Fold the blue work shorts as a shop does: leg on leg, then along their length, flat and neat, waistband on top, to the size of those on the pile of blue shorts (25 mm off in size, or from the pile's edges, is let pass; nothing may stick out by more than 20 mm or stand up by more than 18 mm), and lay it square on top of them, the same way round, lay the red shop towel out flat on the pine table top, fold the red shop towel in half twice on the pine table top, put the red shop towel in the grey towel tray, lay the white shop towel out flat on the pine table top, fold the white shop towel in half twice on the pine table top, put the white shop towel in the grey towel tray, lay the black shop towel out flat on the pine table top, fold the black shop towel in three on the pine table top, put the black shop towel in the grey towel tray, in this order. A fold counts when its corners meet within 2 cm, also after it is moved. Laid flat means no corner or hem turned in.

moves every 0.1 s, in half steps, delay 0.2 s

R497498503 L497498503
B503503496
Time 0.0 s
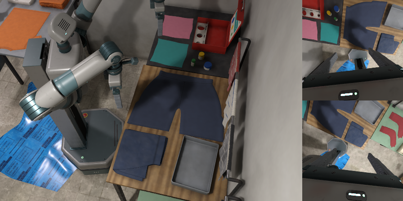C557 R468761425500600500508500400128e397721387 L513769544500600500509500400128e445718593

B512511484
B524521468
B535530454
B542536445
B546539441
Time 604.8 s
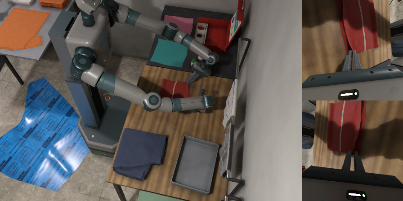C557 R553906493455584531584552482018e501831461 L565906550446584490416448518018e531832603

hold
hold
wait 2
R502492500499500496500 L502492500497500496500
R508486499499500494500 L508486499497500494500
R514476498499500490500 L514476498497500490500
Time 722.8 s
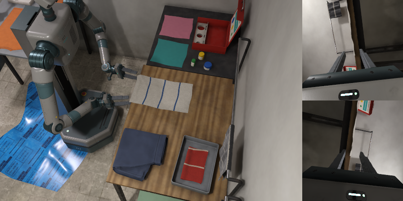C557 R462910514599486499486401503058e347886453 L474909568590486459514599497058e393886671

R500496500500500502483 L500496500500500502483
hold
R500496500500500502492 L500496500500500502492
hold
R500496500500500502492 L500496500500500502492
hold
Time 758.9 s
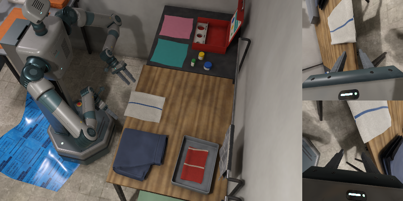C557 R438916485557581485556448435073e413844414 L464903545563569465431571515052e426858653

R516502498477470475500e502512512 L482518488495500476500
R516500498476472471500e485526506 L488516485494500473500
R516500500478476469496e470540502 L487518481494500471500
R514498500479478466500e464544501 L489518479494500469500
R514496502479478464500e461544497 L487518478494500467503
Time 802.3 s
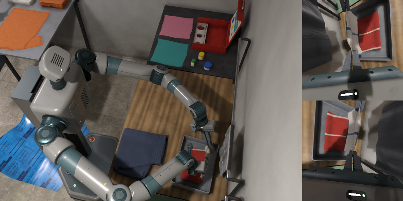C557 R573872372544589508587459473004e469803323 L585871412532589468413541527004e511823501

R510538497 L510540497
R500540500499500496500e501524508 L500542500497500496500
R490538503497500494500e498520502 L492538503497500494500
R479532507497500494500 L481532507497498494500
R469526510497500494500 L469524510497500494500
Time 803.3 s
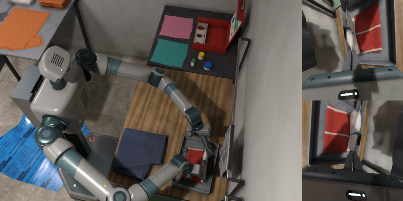C557 R568885373550586507584453474004e466810320 L581885414538586467416547526004e508834507

R467530510499500496500 L467528510497500496500
R469530510497502496500 L467532510
R467530510497500496500 L469530510499500496500
R469530510497500496500 L469530510499500496500
R469530510499500496500 L469530510499500496500
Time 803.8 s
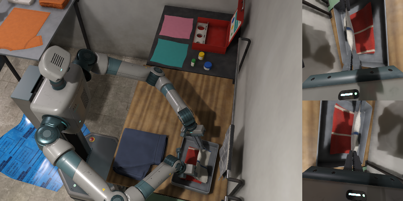C557 R562891375552585505583450475004e463815318 L574891416540585466417550525004e504840513

R469530510499500494500 L469530510497500496500
R469532510e487524496 L469532510497500496500
R469530510499500494500e490522497 L469532510497500494500
R469530508 L469530508
R473526508499500496500 L475526507499500496500
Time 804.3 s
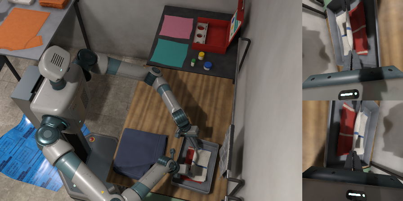C557 R556898377555583505581447475004e460819316 L568898418543583465419553524004e501845517

R479518507 L481518507
L489510506
R492504503
hold
L496498501
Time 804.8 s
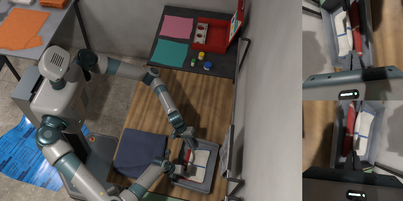C557 R552902378557582505580446475004e458822315 L565902419545582465420554524004e498849520

hold
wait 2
R498496500498500498510 L498498500500500498505
R498496500498500498505
hold
L498496502
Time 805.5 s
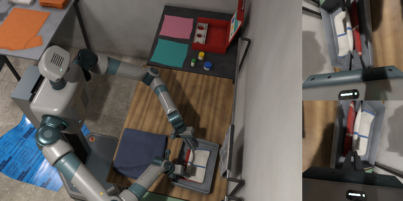C557 R552902378557582504580445476014e458823315 L565902419545582465420555524009e498849520

R498498502
hold
R498498502500500500510 L498496500500500500509
hold
hold
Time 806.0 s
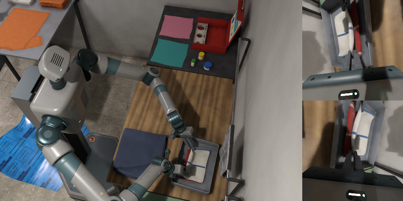C557 R552902378557582504580445476019e458823315 L565902419545582465420555524018e498849520

R498496500
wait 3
R492492501 L493492505
R486484502 L487484508
R478474503 L481474511
R474466505 L477468511e506484517
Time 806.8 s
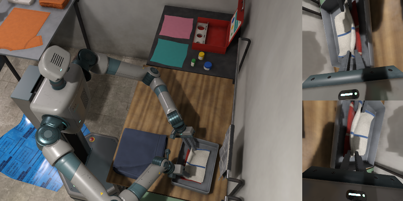C557 R552902378557582504580445476019e458822315 L564902419545582465420555524018e498849521

R473462506 L475462511e508482517
R473462506 L475460511e508484515
R475462507 L475460509
R477460507 L477458507
R477458507 L477458507
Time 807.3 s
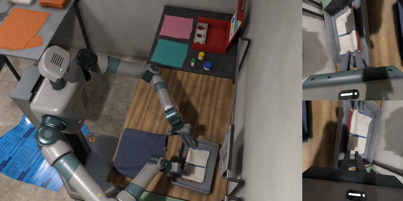C557 R547895379557582504580445476019e456819312 L560895421545582465420555524018e499846524

R477458507 L477458507
R477458507 L477458507
R477458509 L477460507
R481464507 L481466507
R485474506 L485474506
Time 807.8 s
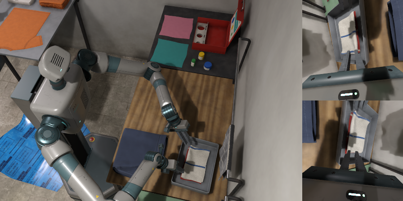C557 R543887380557582504580445476019e455815309 L556887422545582465420555524018e500843527

R490484503 L490484503
hold
hold
hold
R497494494497496496500 L498492500501504496500
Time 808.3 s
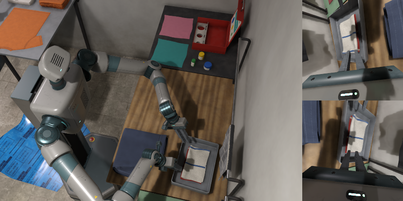C557 R540883381557582504580445476019e455814309 L553883423545582465420555524018e501842528

R496490488493492491503 L498488500501508490503
R497482480490484483500e479492481 L498482500501512480500
R497478476485478480500 L498478502502516473500
R498474472483476476500 L500476502504518471500
R498474472482474474504 L500474502504520469505
R500474472482474474500 L500474502504518469500
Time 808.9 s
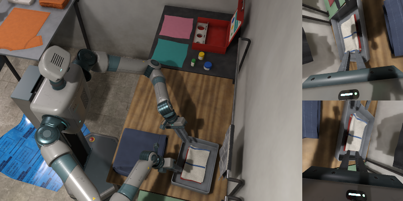C557 R540880378564577505577437487022e450812304 L553880423551577462428563530021e500842531

R500474472482474474500 L502474502504518469500
R500474472480474474500 L502474502502518469500
R501476474480474474504 L502476502504520469504
R503476475482474474500 L503476504502520469500
R503476475483476476500 L502474502504520469500
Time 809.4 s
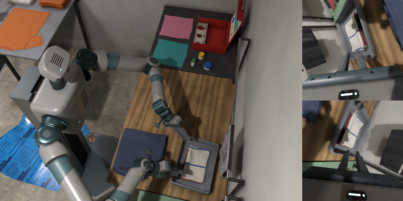C557 R541875371576565508564424509030e441812298 L554875423561566457448575541030e498842536

R503476477483474476500 L503476504504518469500
R503476477482474474504 L504476503504518469504
R505476477482474474500 L504476503502520469500
R505476479482474474500 L504476503502520469500
R505474479482476474500 L504476503502520469500
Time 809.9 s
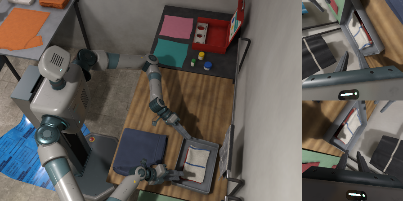C557 R542871366584552516546417530034e432812292 L555871423568553450472583549034e496842542

R506474483482476472504 L504476503504518467504
R508474481480480472500 L509472507503518465500
R512470482480482470500 L511470507505516465500
R513468480480484468500 L515468510505516463500
R514466482482484468505 L518466512505516463505
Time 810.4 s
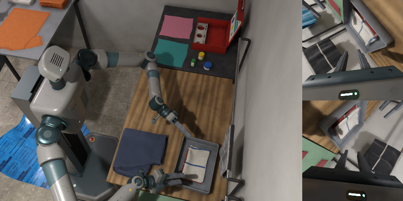C557 R543866362589538524524415547038e424814289 L557866424571538441498585553038e493842548

R515468480482484468500 L522466513503516463500
R515466480482484468500e478532501 L524464513503516463500
R518468481480484468500 L526466515503516463500
R518468483480484468504 L526468513505516463504
R520472485480484468500 L528472512505516463500
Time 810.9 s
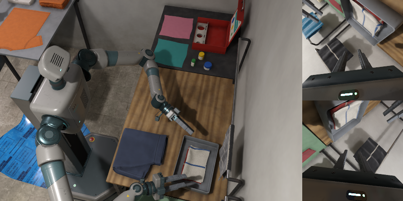C557 R547859358593522530499420560043e419820289 L561859426572522434526580554043e490842553

R518474487482484468500 L526476511505516463500
R515480490484486472500 L523480509504514469500
R511486492487490478500 L517488508503510475500
R512486498489490481500 L515488504501508480500
R511490494490492483504 L512492502501508480503
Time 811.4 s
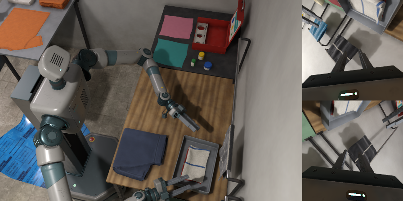C557 R551854355592507539476431569047e413835293 L567854428568507427551568553047e486844555

R517492490485492482500 L518494502503510477500
R520494483481492478500e500642605 L525496503504510473500
R526492482478490475500e520622606 L534498499506510469500
R532492482474490473500e537592596 L540504499508510467500
R538490481472490473500e553556578 L546508498508508467500
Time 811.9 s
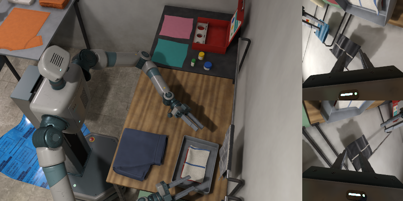C557 R555853353589500546462443573051e411861309 L571853428563498422564558550050e483853552

R540490485472490473500e563532562 L548510498510508466500
R541490486472490473500 L548510496510508466500
R541492488470490474500 L548510494510508466500
R550494493472490475500 L550510485508508469500
R561498500477492479500 L557506476508506473500
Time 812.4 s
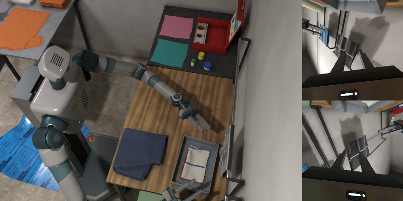C557 R563852349584493553448466578051e423868322 L581855427555489417579537548050e478867536

R571504517481492482500 L559504458509506477500
R575508530484494484500 L555502444509504479500
R565508536486496488500 L543502442508504483500
R549506534491498491500 L530498452504502487500
R527502523 L514496470503502494500
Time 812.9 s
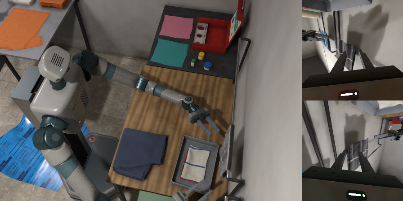C557 R578854352579489560439488578051e441865332 L594857419548484414587517546050e485867515

R510500515 L504496485
R501498506498500498500
hold
hold
hold
